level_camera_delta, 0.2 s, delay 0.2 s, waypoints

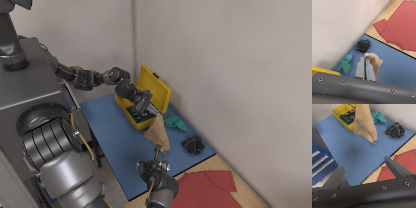R 9 856 597, -1 71 71, 100 0 2, 110. L 22 788 858, 72 69 -3, -44 43 -79, 2. Base. Camera 1072, 2 65 76, 100 -3 0

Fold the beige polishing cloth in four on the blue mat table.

R500499500 L502458500493496491501 B500500500
